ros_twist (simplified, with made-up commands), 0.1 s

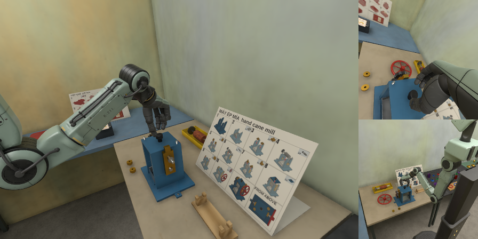R 525 115 243, 1 1 -100, 78 63 1, 41, tips 19 26 149, 31 86 150, 8 86 150, -13 48 80. Base. Camera 261 -510 553, 47 79 -38, 83 -54 -10

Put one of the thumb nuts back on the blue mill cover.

twist: {linear: {x: -0.058, y: 0.121, z: 0.025}, angular: {x: 0.00, y: 0.00, z: 0.00}}
gripper: {position: 0.039}
thumb: {thumb_x: 0.000, thumb_y: -0.013, thumb_z: 0.000}
index: {index_x: 0.000, index_y: 0.000, index_z: 0.000}
middle: {middle_x: 0.000, middle_y: 0.000, middle_z: 0.000}
ring: {ring_x: 0.000, ring_y: 0.000, ring_z: 0.000}
cmd_vel: {linear: {x: 0.000, y: 0.000}, angular: {z: 0.00}}
